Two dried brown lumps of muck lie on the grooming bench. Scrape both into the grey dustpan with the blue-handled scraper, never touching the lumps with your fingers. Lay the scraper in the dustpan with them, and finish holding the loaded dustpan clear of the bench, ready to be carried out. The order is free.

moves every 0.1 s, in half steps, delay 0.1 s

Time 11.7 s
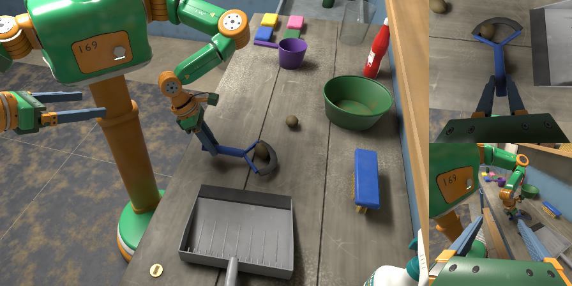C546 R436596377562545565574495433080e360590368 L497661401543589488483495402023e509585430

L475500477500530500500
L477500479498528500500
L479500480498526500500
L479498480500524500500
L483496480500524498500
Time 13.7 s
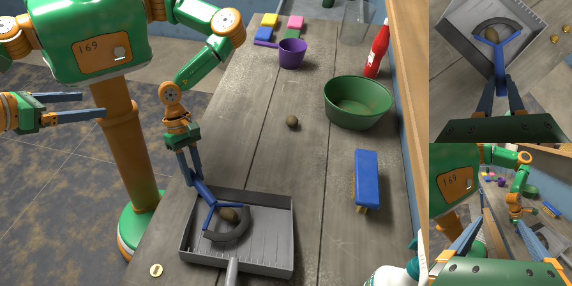C546 R436596377562545565574495433080e360590368 L485660371520589458421489439023e505582425

L491498473495498505500
L494488483494500503500
L495474495
L497452506498498500500
L502440520500496502500e517456524
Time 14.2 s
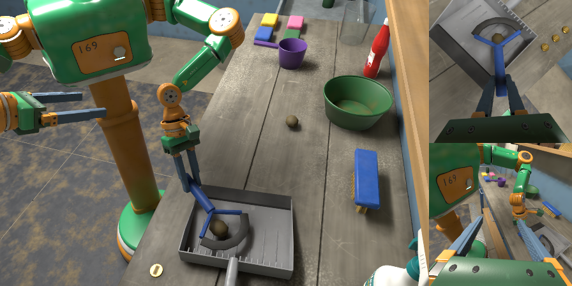C546 R436596377562545565574495433080e360590368 L484654367518588455422485439023e505579425

L518456536504484502500
L534480548506470503500
L543498555508464503500
L543506557510462503500
L541508557510462503500
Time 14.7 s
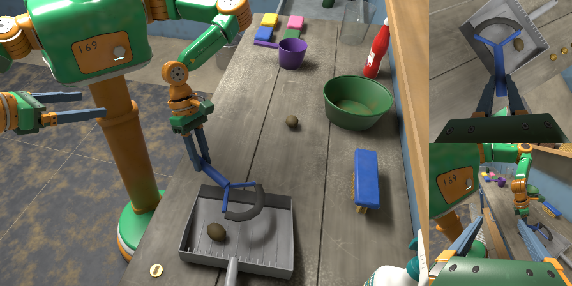C546 R436596377562545565574495433080e360590368 L493648379524591466440486421023e510574432

L541508559508462501500
L542508563508462501500
L542506563508462499500
L540506566508462497500
L540504568508460497500
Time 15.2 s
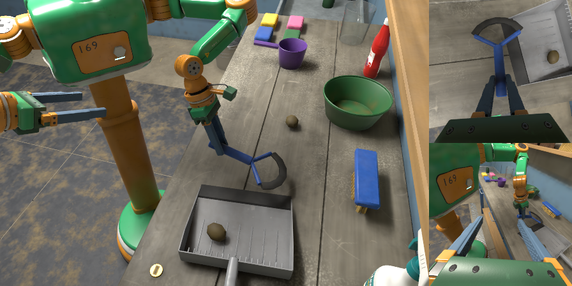C546 R436596377562545565574495433080e360590368 L506650394533593481471491405023e514575442

L538504568505460495500
L539504570505462493500e509500539
L537502572505462493500e507498539
L535502572505462493500
L533502573505462491500
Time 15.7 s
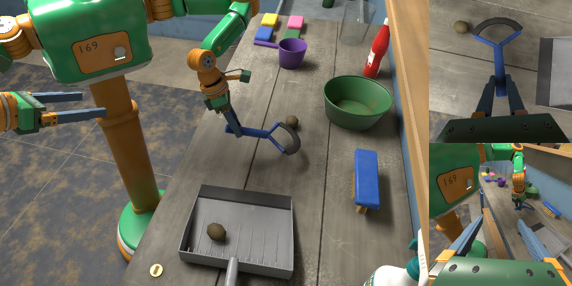C546 R436596377562545565574495433080e360589368 L517650412540592497506495400023e517575453

L531502571505464491500
L523500558505472493500e503516538
L515500541503480494500
L507500523502488496500
hold
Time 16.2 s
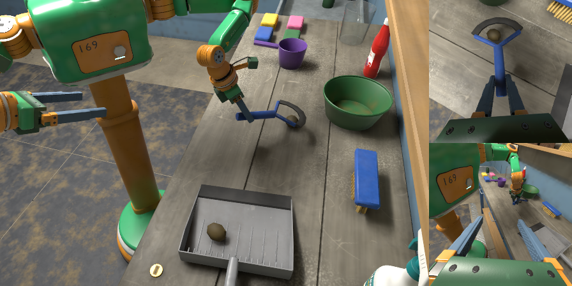C546 R436596377562545565574495433080e360589368 L523650424543590509528496404023e517578461

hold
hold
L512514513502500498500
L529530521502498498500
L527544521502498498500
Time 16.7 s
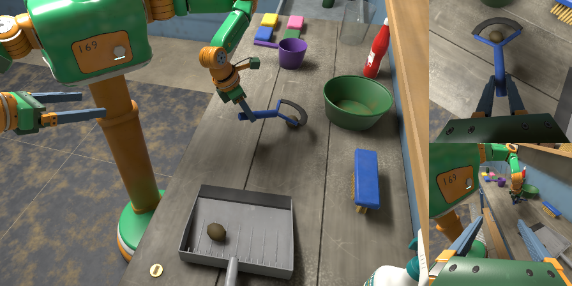C546 R436596377562545565574495433080e360589368 L527653426544589510529497404023e517579464

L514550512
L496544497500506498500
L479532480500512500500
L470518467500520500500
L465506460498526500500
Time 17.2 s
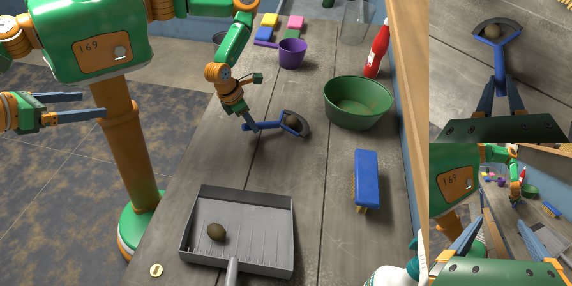C546 R436596377562545564574495433080e360589368 L526663424545589507520497402023e517583458

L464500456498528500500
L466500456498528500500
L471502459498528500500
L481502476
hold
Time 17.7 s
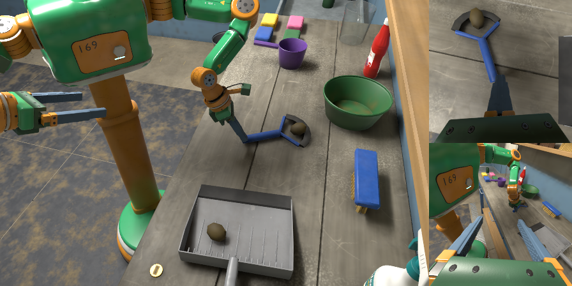C546 R436596377562545565574495433080e360589368 L519663413546589496498496400000e517584450

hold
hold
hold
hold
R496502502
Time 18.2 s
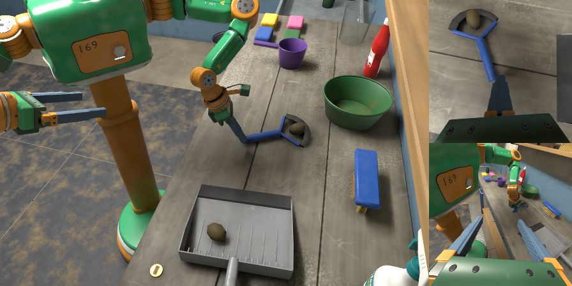C546 R436596377562545565574495433080e360589368 L519663413546589495498496400000e517584451

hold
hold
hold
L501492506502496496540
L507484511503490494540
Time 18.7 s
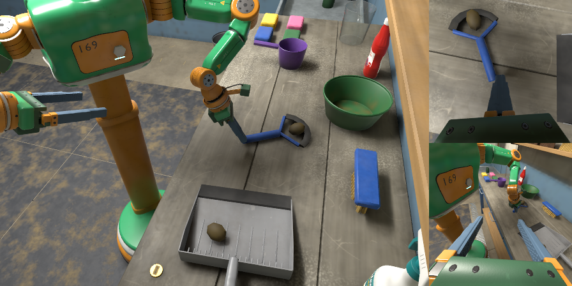C546 R436596377562545565574495433080e360589368 L519662414547588496499496400012e517583450

L510486513503488494536
L510490513503488492500
L508494513503488492500
L507498511503490494500
L507500511503490494500
